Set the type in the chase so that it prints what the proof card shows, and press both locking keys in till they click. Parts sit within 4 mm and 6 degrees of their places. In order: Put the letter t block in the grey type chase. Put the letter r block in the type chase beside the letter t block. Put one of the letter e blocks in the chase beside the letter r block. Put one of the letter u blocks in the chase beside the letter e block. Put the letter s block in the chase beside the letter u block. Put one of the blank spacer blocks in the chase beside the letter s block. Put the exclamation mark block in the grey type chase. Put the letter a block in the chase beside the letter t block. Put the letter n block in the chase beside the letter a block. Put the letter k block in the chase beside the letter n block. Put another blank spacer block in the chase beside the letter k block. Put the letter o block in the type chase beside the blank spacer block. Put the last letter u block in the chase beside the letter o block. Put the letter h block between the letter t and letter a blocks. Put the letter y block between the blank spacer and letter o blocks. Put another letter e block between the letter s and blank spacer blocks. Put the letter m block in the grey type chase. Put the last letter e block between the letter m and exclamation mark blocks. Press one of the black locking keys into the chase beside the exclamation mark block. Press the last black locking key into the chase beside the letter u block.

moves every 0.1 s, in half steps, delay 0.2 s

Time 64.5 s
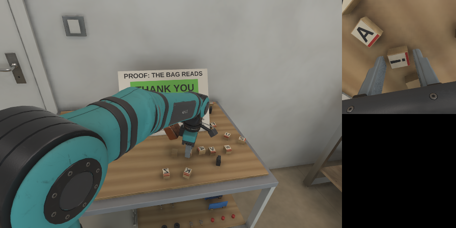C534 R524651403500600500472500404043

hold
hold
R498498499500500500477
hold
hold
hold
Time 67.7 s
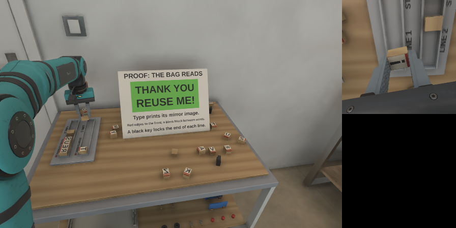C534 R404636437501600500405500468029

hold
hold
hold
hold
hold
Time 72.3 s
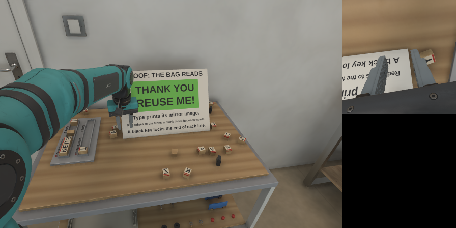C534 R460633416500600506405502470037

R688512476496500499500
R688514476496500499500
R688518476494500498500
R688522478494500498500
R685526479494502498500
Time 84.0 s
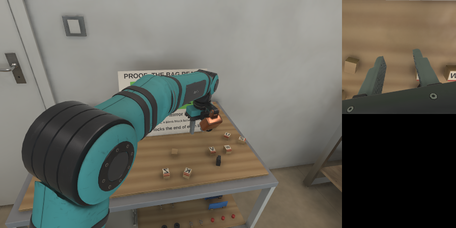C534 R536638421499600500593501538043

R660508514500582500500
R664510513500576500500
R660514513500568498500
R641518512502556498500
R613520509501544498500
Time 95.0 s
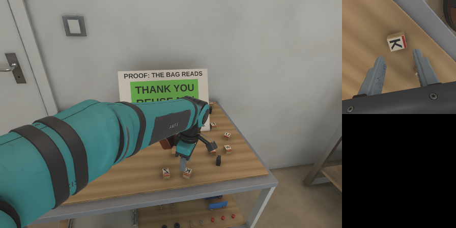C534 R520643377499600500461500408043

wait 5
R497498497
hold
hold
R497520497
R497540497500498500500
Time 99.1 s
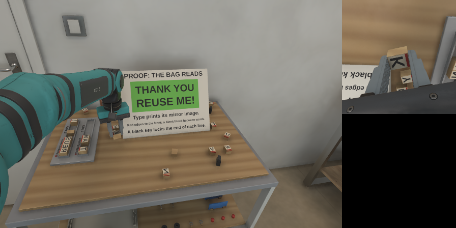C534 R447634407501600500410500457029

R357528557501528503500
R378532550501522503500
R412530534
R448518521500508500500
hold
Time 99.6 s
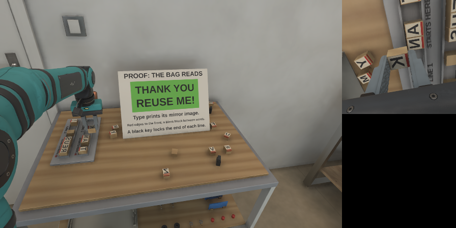C534 R418639419501600500403500477029

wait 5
R502498498
hold
hold
R502510498
R503522496
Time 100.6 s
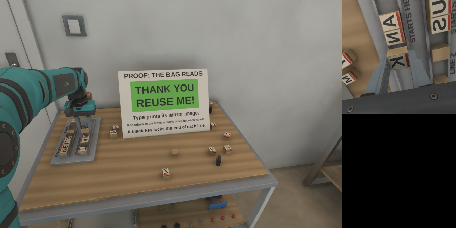C534 R412642422501600500402500481029

R503532496
R501534496
R501530496
R501524496
R501516496
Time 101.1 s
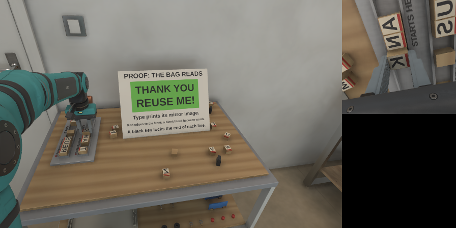C534 R412646422501600500402500481029

R501510496
R501504496
hold
hold
R500500498500500500514
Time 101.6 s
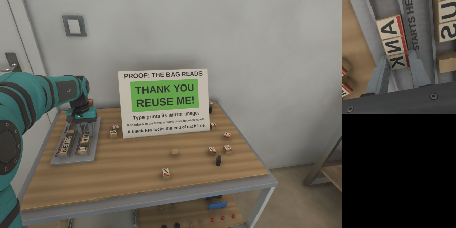C534 R412649421500600500402500481029

hold
hold
hold
R505476497
R509440496500498500500
R536422491500486500500
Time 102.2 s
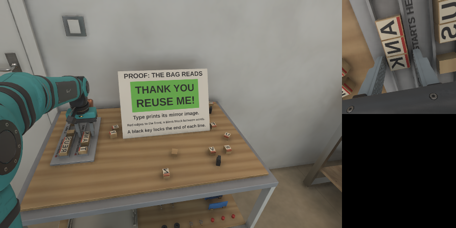C534 R412650421500600500402500481043

R581430483500466500500
R624454475500450500500
R650474471500440500500
R661484468500436500500
R662488468500434500500
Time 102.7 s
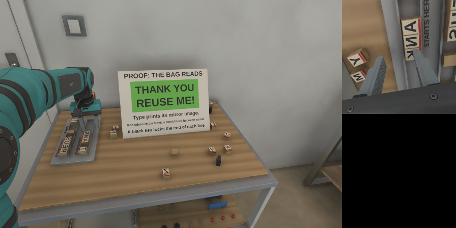C534 R422639419500600500405500468043

R661492467500432500500
R661492467500432500500
R660496467500432500500
R661500466500432497500
R661506467500432497500
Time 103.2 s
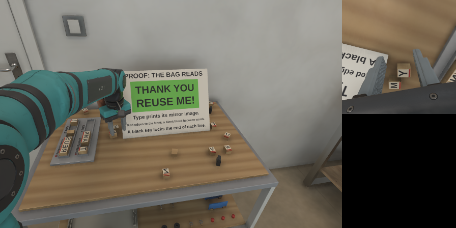C534 R450637414499600500425500434043

R663510467500434497500
R664512467499438498500
R667516466499444498500
R657522468499454498500
R636528472499464498500
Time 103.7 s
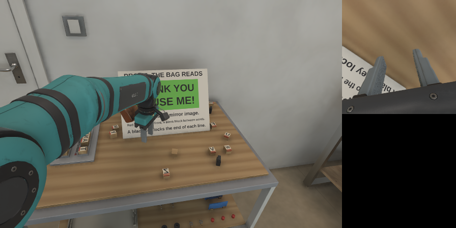C534 R484638407499600500466500406043

R598526479500476498500
R557518487
hold
hold
hold
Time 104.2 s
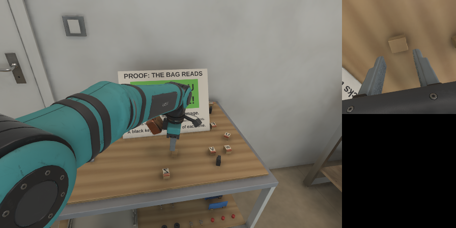C534 R508643403499600500489500401043

hold
hold
hold
R496496500
hold
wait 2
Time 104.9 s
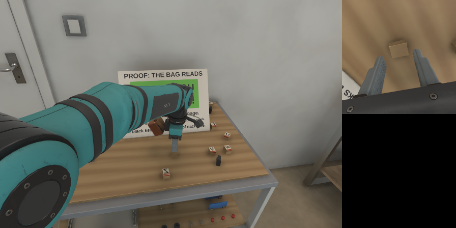C534 R509644403500600500490500401043

hold
R500520496
R502540496
R502550496
R502544496
R500526496
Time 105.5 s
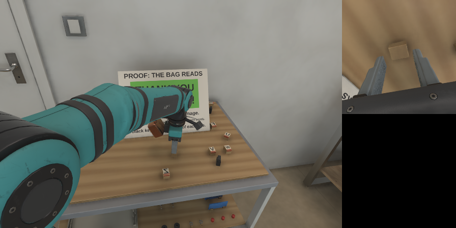C534 R509646403500600500490500401043

hold
hold
hold
hold
R498496498500500500477
hold
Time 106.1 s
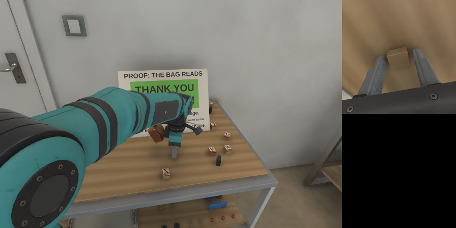C534 R510652402500600500490500401043

hold
hold
R500478498
R500444498
R478416504500506500500
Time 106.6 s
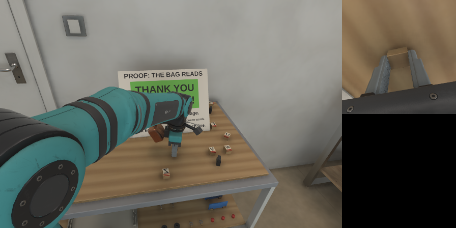C534 R510652402500600500490500401029

R443404512500520500500
R404420523500536500500
R375442531500550500500
R358464535500556500500
R350476537500560500500
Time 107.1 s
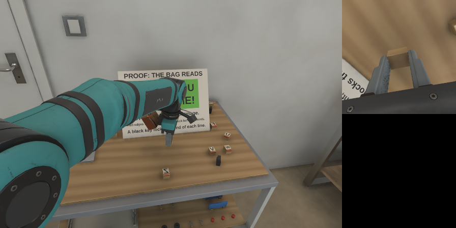C534 R501638405500600500479500402029

R348484538502560499500
R348488536503562501500
R349492536501562502500
R349496536501564502500
R349500537501564502500
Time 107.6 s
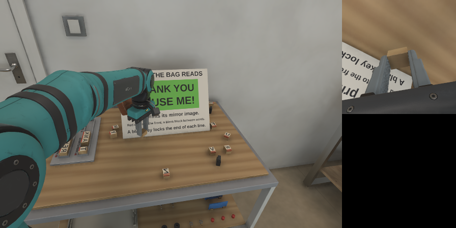C534 R476634411501600500445500416029

R347504538501562501500
R345506537501560501500
R344512537502558501500
R342518539502554501500
R341524538501550503500
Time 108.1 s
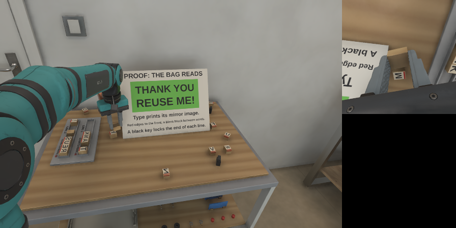C534 R444634419501600500414500449029

R353528536501542503500
R376534531499532502500
R410530521500522500500
R448520512
hold
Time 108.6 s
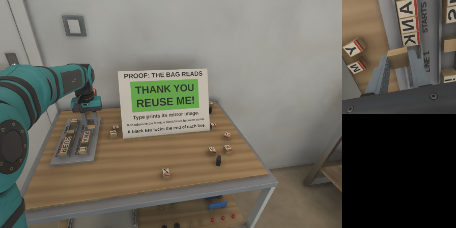C534 R417639426500600500403500476029

hold
hold
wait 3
R504498499
hold
hold
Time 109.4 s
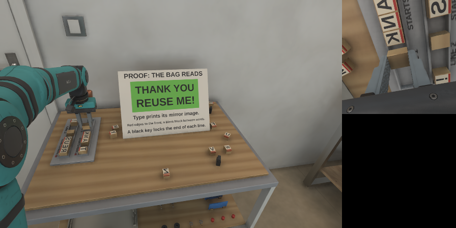C534 R411642428500600500402500481029

hold
hold
R501508496
R501520496
R501530496
R501534496
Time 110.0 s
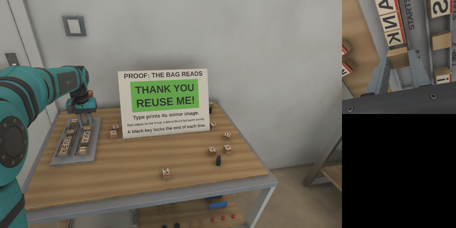C534 R411642428500600500402500481029

R501530496
R501524496
R501516494
R501508494
hold
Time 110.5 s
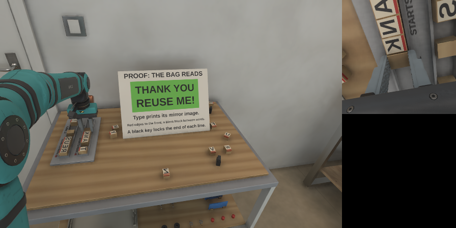C534 R411649427500600500402500481029

hold
hold
R500498498500500500514
hold
hold
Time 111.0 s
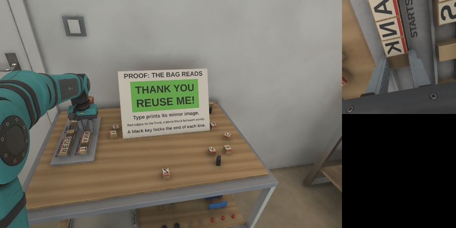C534 R411650427500600500402500481029

hold
R500492498
R500462500500496502500
R497430505500490500500
R489424522498464500500
R481442541496436499500
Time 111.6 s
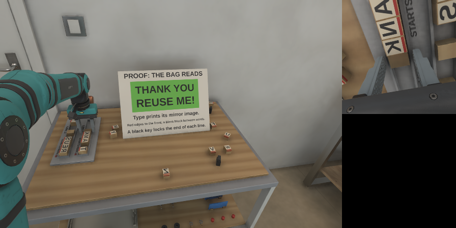C534 R411649427500600500402500480043

R475470558493414496500
R471486564491402495500
R471492564494400495500
R471492565494398494500
R472494564495398493500
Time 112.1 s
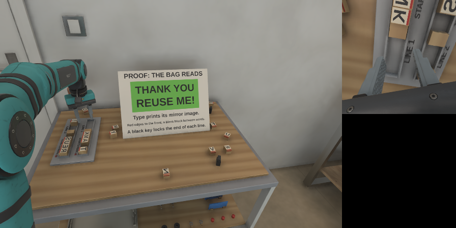C534 R407639436503600497421500438043

R475494566496398493500
R475498565497398492500
R473500567499398492500
R472502569500396492500
R470506571501398492500
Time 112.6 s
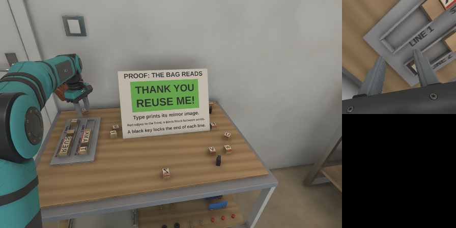C534 R402638449510600498478500402043

R469508576502398492500
R465512580503402492500
R466518578504416493500
R469524567502432494500
R480520546502458497500
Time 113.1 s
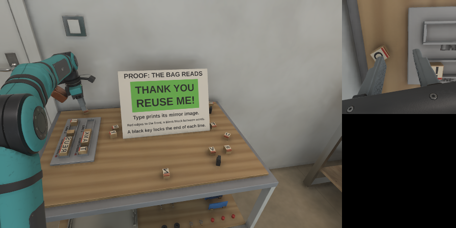C534 R396640463513599507545500411043

R490512525
R498502509503492500500
hold
hold
R501498498
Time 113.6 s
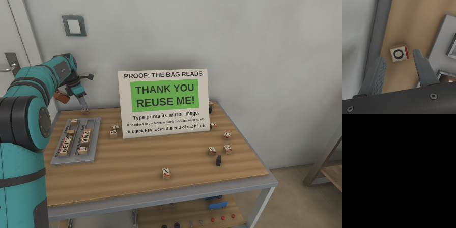C534 R392643471513598511565500424043

R501502498
R503520497
R503540497
R503548497
R503542500
R501524498
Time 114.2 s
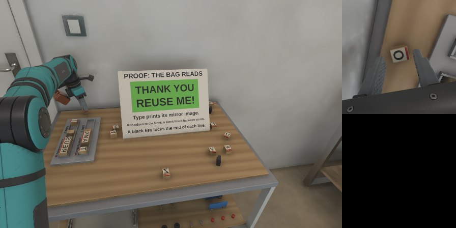C534 R392646471513598512565500424043

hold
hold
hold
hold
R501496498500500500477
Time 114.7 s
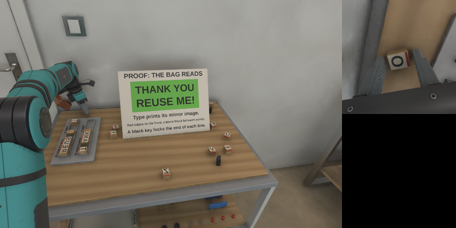C534 R392652471513598512565500424043

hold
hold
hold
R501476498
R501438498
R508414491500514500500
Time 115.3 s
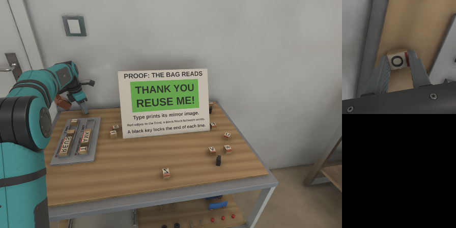C534 R392652471513598511565500424029

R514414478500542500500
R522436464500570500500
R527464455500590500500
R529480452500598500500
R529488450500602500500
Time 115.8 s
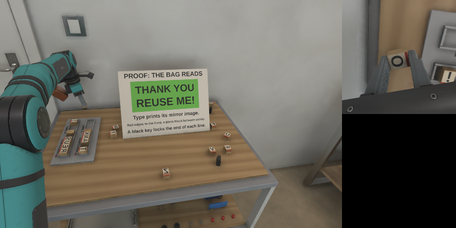C534 R394639468515598508547500412029

R527492450500604500500
R526494449500604500500
R526494450500604500500
R526496450500604500500
R525498449500604500500
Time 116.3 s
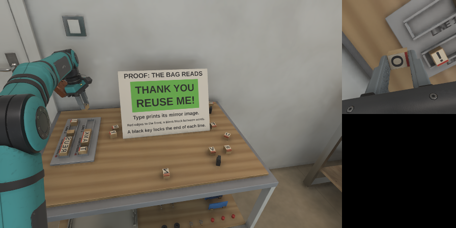C534 R399637458517598497480500402029

R526502449500604500500
R527504448498604501500
R528506446498604501500
R527512443500596500500
R527520446500582500500
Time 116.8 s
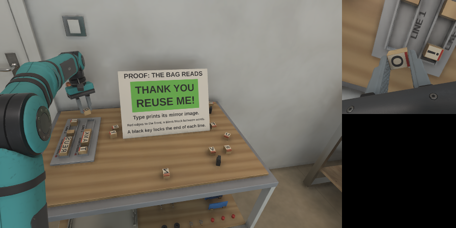C534 R404638450512598487426500433029

R521522457500558500500
R514516473500534500500
hold
hold
hold
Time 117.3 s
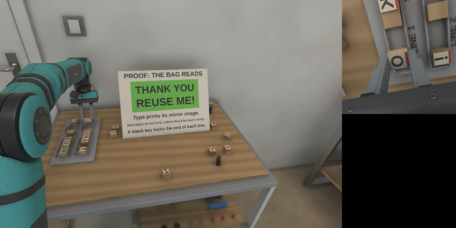C534 R408641441504598483402500479029

hold
R501508496
R501520496500502500500
R501530496
R500532498
R500528498
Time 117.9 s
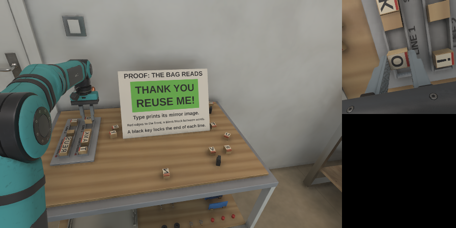C534 R409643440504598483402500480029

R501524496
R501516494
R501510494
hold
hold
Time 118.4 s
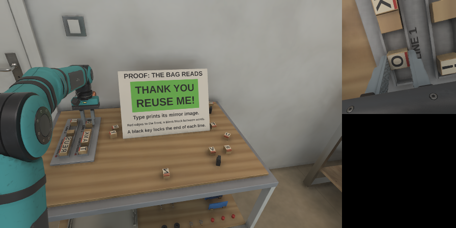C534 R409649440504598483402500481029

hold
R500498498500500500514
hold
hold
hold
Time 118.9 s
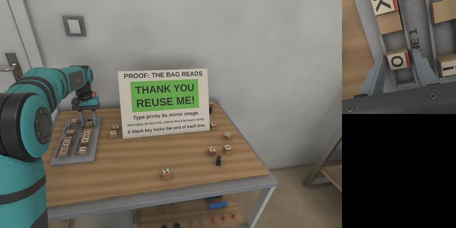C534 R409649440503598483402500481041

R503478496
R505444495500498500500
R528420481504490499500
R567414458509476498500
R607426436513462498500
R633442424515454497500
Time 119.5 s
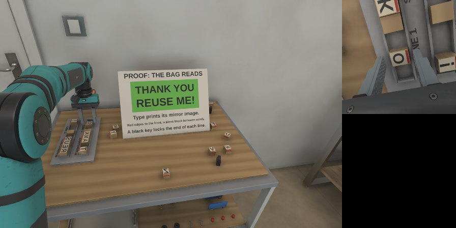C534 R409644439504598483402500480043

R645454424515454498500
R653464430515456499500
R657472440514458502500
R662476450513462502500
R665484462511466502500
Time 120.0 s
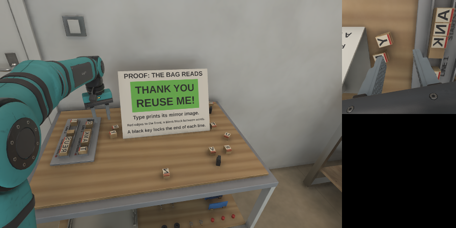C534 R433632426508600494411504455043

R670488475508472503500
R671494488506476502500
R672502497503480502500
R671506507502482501500
R672510513499484502500
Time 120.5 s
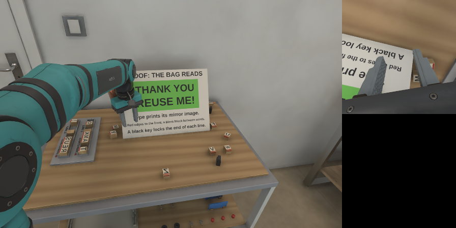C534 R465629419505600503423506436043

R673512518499486501500
R674514521499486501500
R674518521499486501500
R674518522499486501500
R673518522499486501500
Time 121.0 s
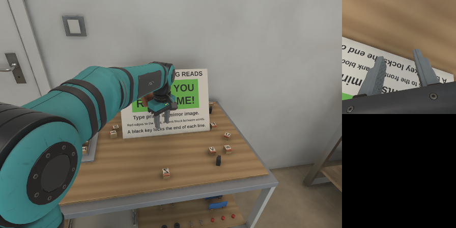C534 R499632422503600503431504428043

R673518523497486500500
R673520523497486500500
R674520523497486500500
R674524523498486501500
R672526525498486501500
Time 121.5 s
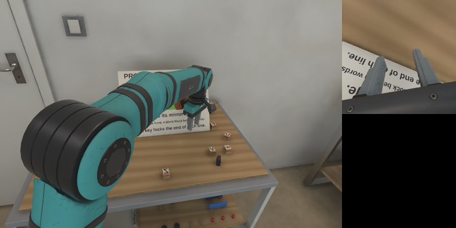C534 R529635426501600502437502422043

R657528522497488500500
R633530519497490500500
R594526511499492498500
R555516504
hold
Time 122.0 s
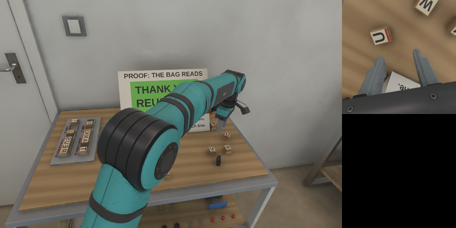C534 R565641432500600500445500416043

hold
hold
hold
hold
hold
hold
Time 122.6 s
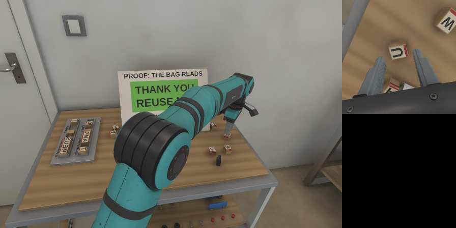C534 R572644432500600500447500415043

R496496500
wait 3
R498496497
hold
hold
R499518498
R502538499
R502548499
